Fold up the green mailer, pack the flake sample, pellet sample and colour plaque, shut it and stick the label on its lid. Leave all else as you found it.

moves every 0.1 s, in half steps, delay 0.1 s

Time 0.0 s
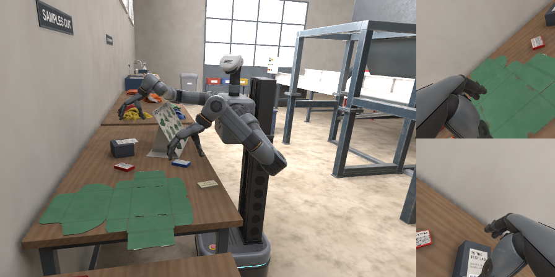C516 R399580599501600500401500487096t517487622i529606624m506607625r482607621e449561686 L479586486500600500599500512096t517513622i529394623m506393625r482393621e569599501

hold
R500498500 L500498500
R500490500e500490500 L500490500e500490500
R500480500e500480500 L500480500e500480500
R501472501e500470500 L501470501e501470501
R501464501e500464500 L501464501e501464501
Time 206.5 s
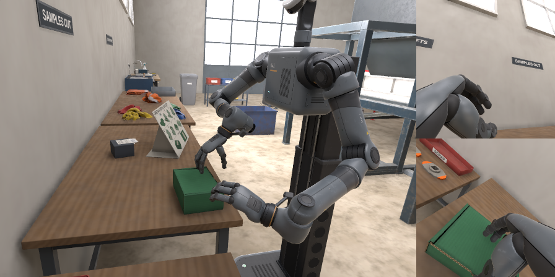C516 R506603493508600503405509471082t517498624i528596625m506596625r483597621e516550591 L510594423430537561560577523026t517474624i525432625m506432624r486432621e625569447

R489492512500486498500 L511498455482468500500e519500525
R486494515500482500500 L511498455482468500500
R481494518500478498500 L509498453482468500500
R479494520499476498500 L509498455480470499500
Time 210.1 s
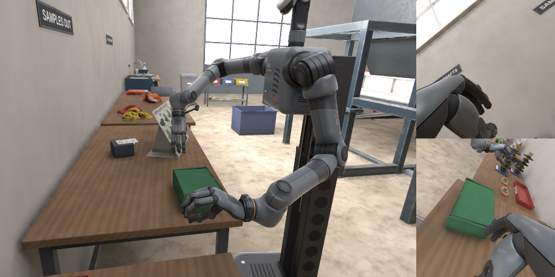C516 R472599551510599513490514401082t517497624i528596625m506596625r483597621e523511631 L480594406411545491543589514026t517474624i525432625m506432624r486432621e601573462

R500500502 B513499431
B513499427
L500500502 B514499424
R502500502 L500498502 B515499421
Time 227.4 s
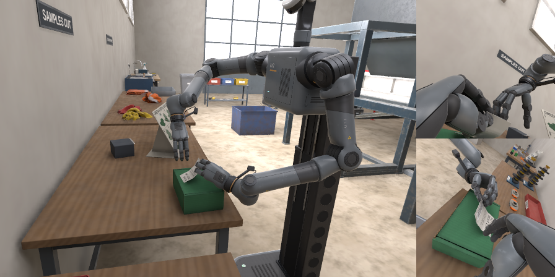C516 R475600524507599515513514402082t517497624i528596625m506596625r483597621e505511611 L496601492452515587577555533000t517459622i524447624m506447624r487449620e618574459

L503514497503500488500
L500508498501500494500
hold
hold
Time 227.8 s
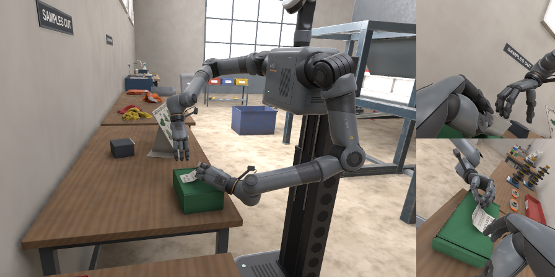C516 R475600523507599515513514402082t517497624i528596625m506596625r483597621e505511611 L497603491453516587580548535000t517459622i524447624m506448624r487449620e618573458

R508508475 L500500502
R518516451500502500500 L501500504
R520522443 L501500506
R517524448 L499500504
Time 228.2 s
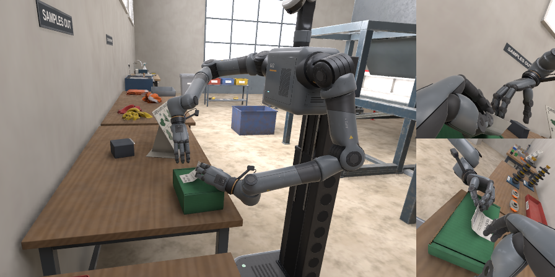C516 R477601518507599515512514402082t517497624i528596625m506596625r483597621e503513607 L496603492453516587580548535000t517459622i524447624m506448624r487449620e618573458

R513530454 L499500504
R511532462
R507520479
hold
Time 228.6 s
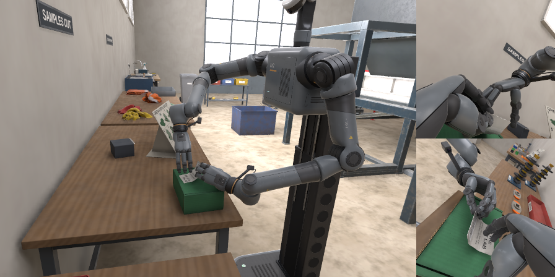C516 R480608508508599515512514402082t517497624i528596625m506596625r483597621e501518599 L496603493453516587580548535000t517459622i524447624m506448624r487449620e618574459

R500500500
hold
R500502500 L500500502
R498512500
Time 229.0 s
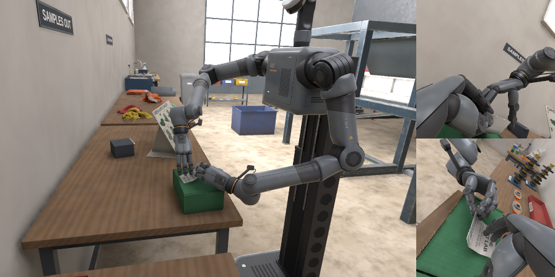C516 R480609507507599515512514402082t517497624i528596625m506596625r483597621e501519598 L496603493453516587580548535000t517459622i524447624m506448624r487449620e618574459

R497524497
R497530497
R497528497500498500500e499510487
R498522501
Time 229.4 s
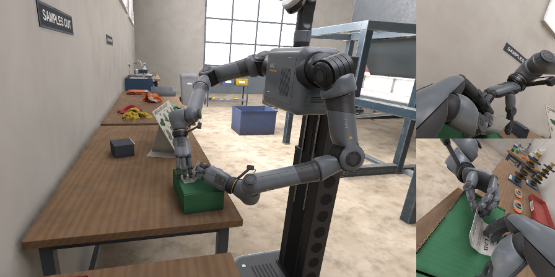C516 R480613506507599514512513402081t517497624i528596625m506594624r483597621e501522596 L496603493453516587580548535000t517459622i524448624m506447624r487448620e618574459

Rm500504501
hold
Rm500505502
Rm500506502 Lt502486495i499511495m500503498
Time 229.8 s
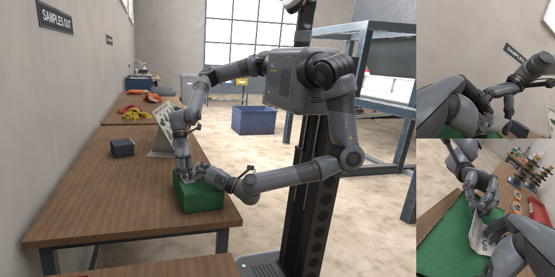C516 R479613505506599512513511401081t517497624i528596625m506593623r483597621e501522596 L496603493453516587580548535000t517459622i524448624m506447624r487448620e618574459

Rr500500499 Lt501495499i500504499m500501500r500501500
Rm500507502 Lt500501500i500499500m500499500r500499500
Rm500508503 Lt500501500i500499500m500499500r500498500
Rm500509503 Lt500502500i500498500m500498500r500498500
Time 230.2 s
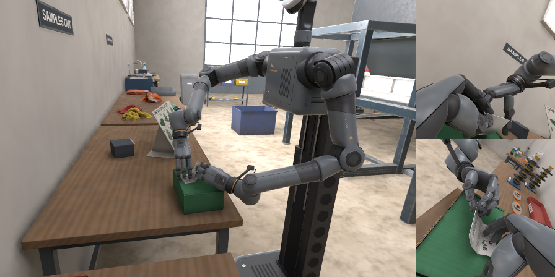C516 R479613505506599512513511401081t517497624i528596625m506593623r483597621e501522596 L496603493453516587580548535000t516460623i524447624m506447624r487448621e618574459

Rr500500501 Lt501502500i500497500m500497500r500497500
Rm500510502 Lt501506500i501494500m500492500r499493500
Rm500511501 Lt501509500i501493500m500492500r499492500
Lt501510500i501494500r499493500
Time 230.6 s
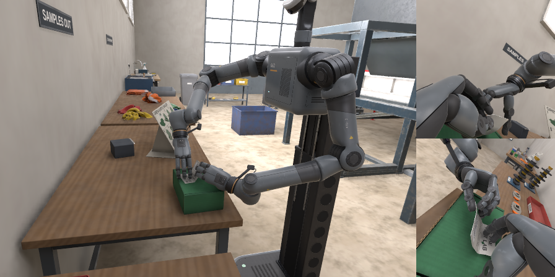C516 R479613506506599512513511401081t517497624i528596625m506594625r483597621e501522597 L497603493453516587580548535007t516465623i524442624m506441624r486442621e618574459

Rm500512501 Lt502508501i500496501
Lt502505501
Rm500512501 Lt502503501
Rm500513501 Lt502501500
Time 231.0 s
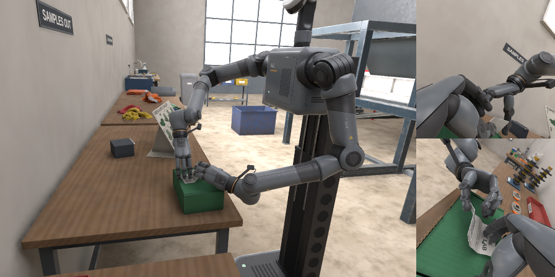C516 R479613506506599511513511401082t517497624i528596625m506594625r483597621e501522597 L497603493453516587580548535021t516474624i525437625m506437624r486437621e618574459

Lt502500500
Rm500513500 Lt502499500
Rm500514500 Lt502501500i500497500m500497500r500497500
L499500494t501501500
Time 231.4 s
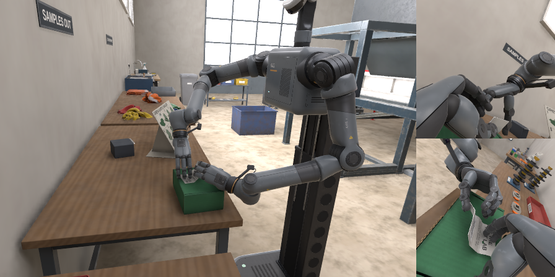C516 R479613506506599511513511401082t517497624i528596625m506595625r483597621e501522597 L497603493453516587580549535021t517475624i525437625m506437624r486437621e618574459

Rm500514500 L502502490t501500500
Rm500514500 L505502487t499498500
L507502487
Rm500515500 L509504488
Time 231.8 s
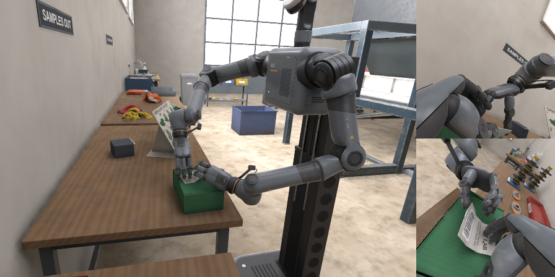C516 R479613506506599512512511401082t517497624i528596625m506595625r483597621e501522597 L498603492453516587580548535024t518474624i525434625m506434624r486434621e620573458

L513504487t499501500i500498500m500498500r500498500e515494489
L522500487
L530498485t499502500i500497500m500497500r500497500
L541494477t500505500i501494500m500494500r499494500
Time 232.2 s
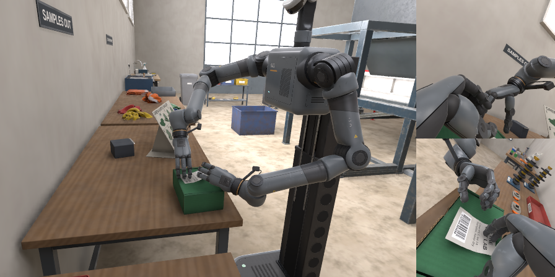C516 R479613506506599512512511401082t517497624i528596625m506596625r483597621e501522597 L503603490453516587580548535025t517474624i525432625m506432624r486432621e625571457

Rm500516499 L547486466t500505500
L544476445
L539472423i500499500r500499500
L534474411e531472464
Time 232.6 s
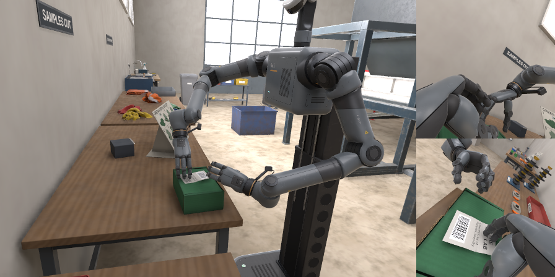C516 R479613506506599512512511401083t517497624i528596625m506596624r483597621e501522597 L512599482453516587580548535035t517479624i526427625m506427624r485427621e632568455

L527476406e522476462
L522482402e512480466
R502520500 L516488407e505486470
L508494440
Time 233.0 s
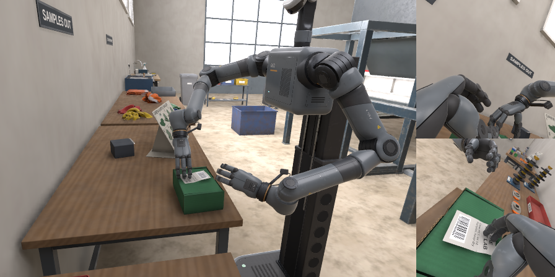C516 R479613506506599512512511401083t517497624i528596625m506596624r483597621e501521597 L520593460453516587580548535036t517479624i526427625m506427624r485427621e638561445

hold
Rm500516500
hold
hold
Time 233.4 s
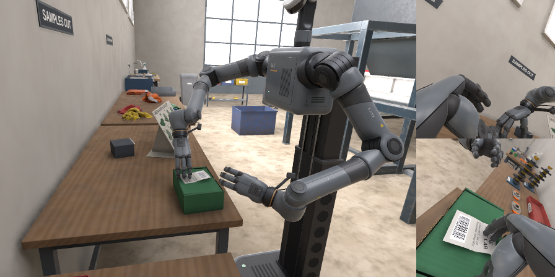C516 R479613506506599512512511401083t517497624i528596625m506598624r483597621e501522597 L521592455453516587580548535036t517479624i526427625m506427624r485427621e638561445

Rm500514500
L495504495
L493506494
L493504494
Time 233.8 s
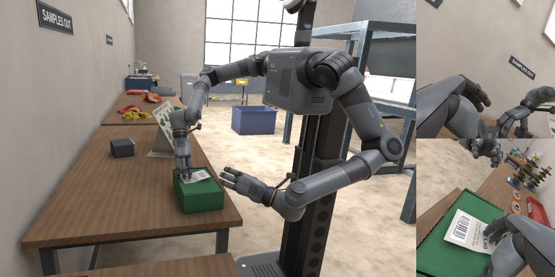C516 R479613506506599511512511401083t517497624i528596625m506598624r483597621e501522597 L521592455453516587580548535036t517479624i526427625m506427624r485427621e637562445

Rm500513500
hold
hold
R506500501
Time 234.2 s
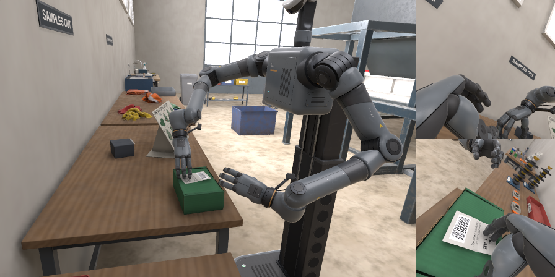C516 R479613506506599511512511401083t517497624i528596625m506598624r483597621e501522597 L520593455453516587580548535036t517479624i526427625m506427624r485427621e637562445

R512484503509500498500m500513501
R529482507504500507500
R546488513501500515500m500493501
R540502514499500512500m500490500
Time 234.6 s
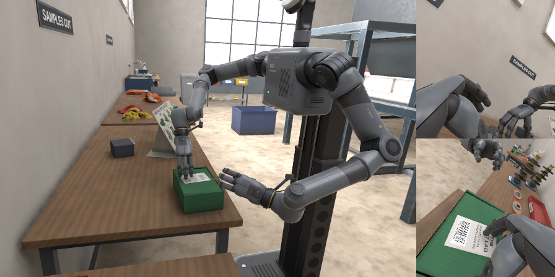C516 R483610507503599514512513402090t517497624i528596625m506610625r483597621e502519602 L520593454453516587580548535036t517479624i526427625m506427624r485427621e637562445

R520516509m500490500 L501500504
R505524503m500493499
R499524498502500500500
R499516498
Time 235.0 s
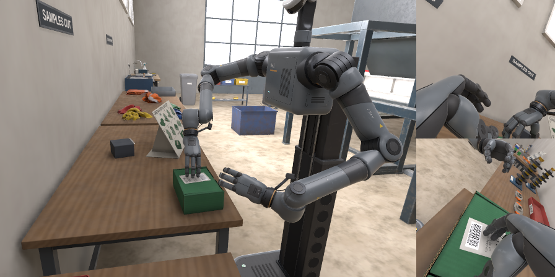C516 R488613509499599513511513401084t517497624i528596625m506599625r483597621e503520603 L520593455453516587580548535036t517479624i526427625m506427624r485427621e637562445

Rm500500501
R501506506 L500500500
R502498507
R511488507
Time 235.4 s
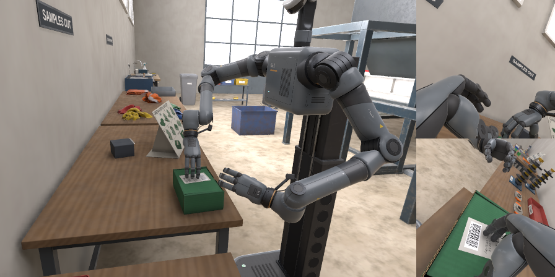C516 R488613508498599513511513401083t517497624i528596625m506597624r483597621e503521603 L520593455453516587580548535036t517479624i526427625m506427624r485427621e637562445

R520478509e501482513
R536482515e507486522
R546496521500500500500e514498528
R531516516
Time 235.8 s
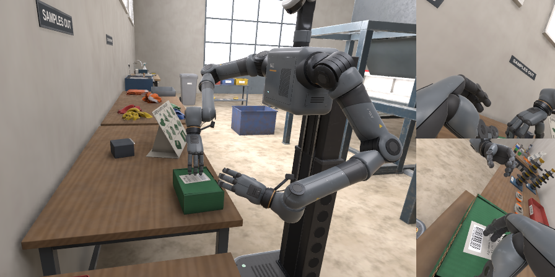C516 R492610510498599514511514402083t517497624i528596625m506597625r483597621e504519606 L520593454453516587580548535036t517479624i526427625m506427624r485427621e637562445

R509528506
R500526500
R499514498
R500512502
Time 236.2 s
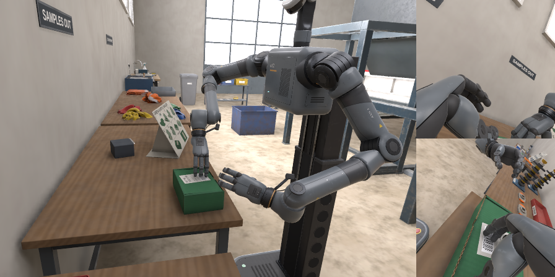C516 R496613512498599513511513401082t517497624i528596625m506594624r483597621e506521608 L520593455453516587580548535036t517479624i526427625m506427624r485427621e637562445

Rm500503501
Rm500504501
hold
Rm500505501
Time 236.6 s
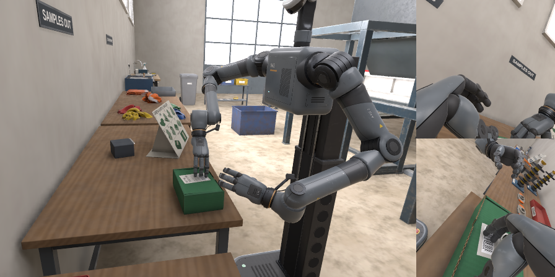C516 R496613512498599512511512401081t517497624i528596625m506594624r483597621e506521608 L520593455453516587580548535036t517479624i526427625m506427624r485427621e637562445

hold
Rm500506501
R497514503
R498518501m500507501
Rm500508501
R499518504
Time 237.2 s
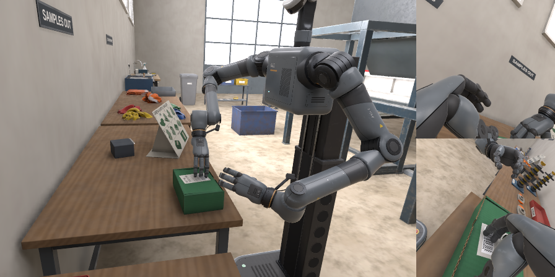C516 R496614512497599511511511401081t517497624i528596625m506593624r483597621e506522608 L520593455453516587580548535036t517479624i526427625m506427624r485427621e637562445

Rm500510502
R497516503
R497506503m500511502
R493494502m500512501
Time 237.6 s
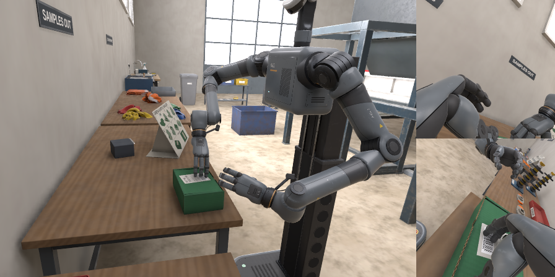C516 R496613512498599511511511401081t517497624i528596625m506594624r483597621e506522609 L520593455453516587580548535036t517479624i526427625m506427624r485427621e637562445

R486488497
R478484489
R469488484m500495499
R463500483m500492499
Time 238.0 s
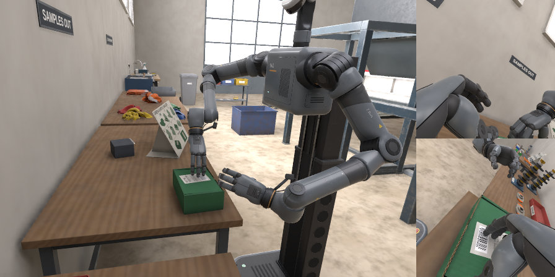C516 R491611511498599514511514402086t517497624i528596625m506604625r483597621e504519606 L520593454453516587580548535036t517479624i526427625m506427624r485427621e637562445

R474518488
R489530495
R498524500
R499520506
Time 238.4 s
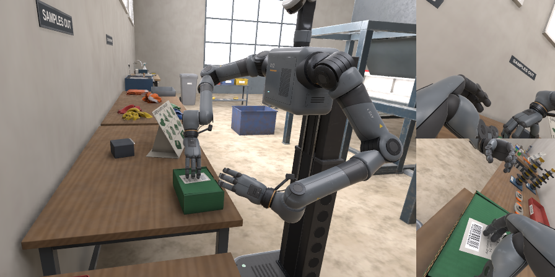C516 R488613508498599512511512401082t517497624i528596625m506595623r483597621e503521603 L520593455453516587580548535036t517479624i526427625m506427624r485427621e637562445

R499520506m500502502
hold
R499520506
Rm500503502
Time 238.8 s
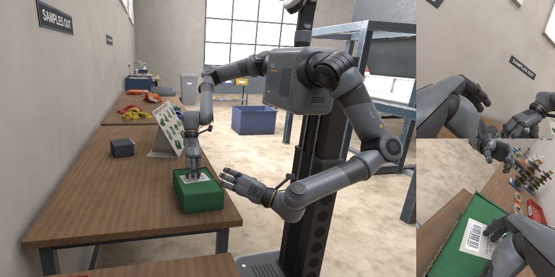C516 R488613508498599510511511401081t517497624i528596625m506594623r483597621e504521603 L520593455453516587580548535036t517479624i526427625m506427624r485427621e637562445

R498520508m500504502
hold
R498514508m500505503
R498486508
R498456508m500505502e493466504
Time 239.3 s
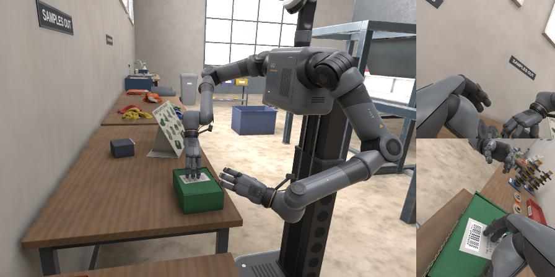C516 R488612509498599512511512401083t517497624i528596625m506598626r483597621e504520604 L520593455453516587580548535036t517479624i526427625m506427624r485427621e637562445

R500444508m500501500
R507454520m500498499
R517466547m500497499
R521472573m500498499
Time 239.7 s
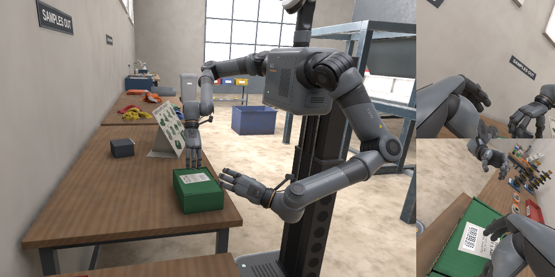C516 R489603512498599513511514402083t517497624i528596625m506598626r483597621e504514607 L520593454453516587580548535036t517479624i526427625m506427624r485427621e637562445

R525480591
R527486599
R529492602
R527496593
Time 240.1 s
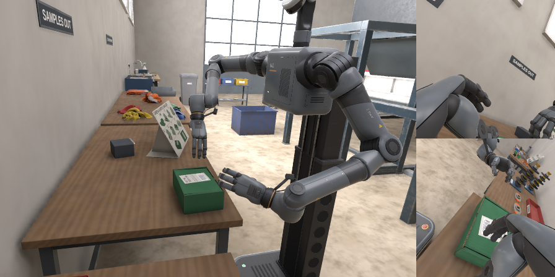C516 R495598535498599513511513401083t517497624i528596625m506597625r483597621e517504627 L520593455453516587580548535036t517479624i526427625m506427624r485427621e637562445

R519500558
hold
R498502500
hold
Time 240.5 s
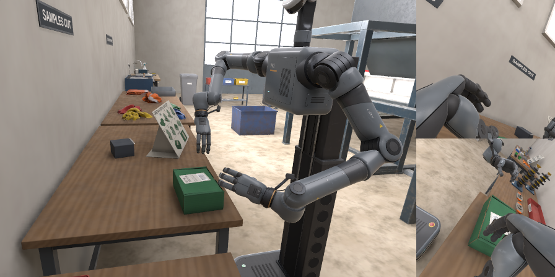C516 R498598543498599513511513401083t517497624i528596625m506597625r483597621e522501631 L520593455453516587580548535036t517479624i526427625m506427624r485427621e637562445

hold
hold
hold
hold
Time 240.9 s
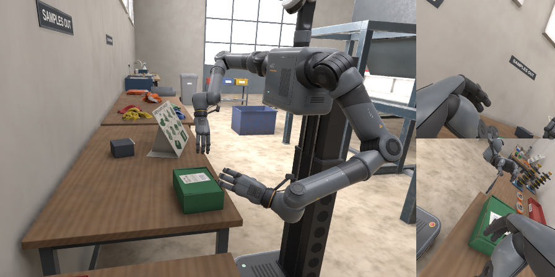C516 R497598543498599514511514402083t517497624i528596625m506597625r483597621e522501631 L520593455453516587580548535036t517479624i526427625m506427624r485427621e637562445

hold
R500500500
hold
hold
hold
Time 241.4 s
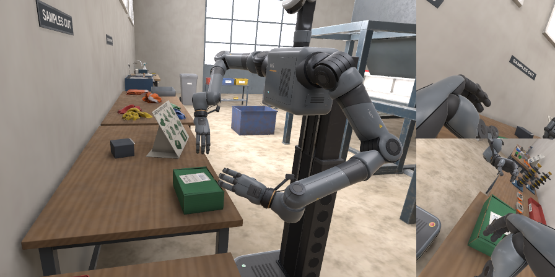C516 R497598543498599514511514402083t517497624i528596625m506597625r483597621e522501631 L520593455453516587580548535036t517479624i526427625m506427624r485427621e637562445

hold
hold
hold
hold
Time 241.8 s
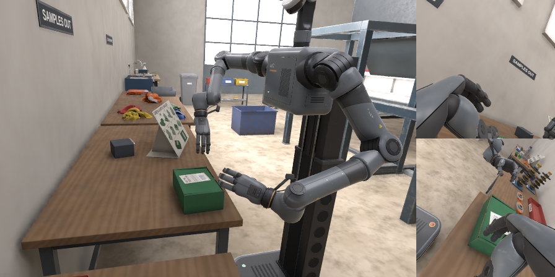C516 R497598543498599514511514402083t517497624i528596625m506597625r483597621e522501631 L520593455453516587580548535036t517479624i526427625m506427624r485427621e637562445

done
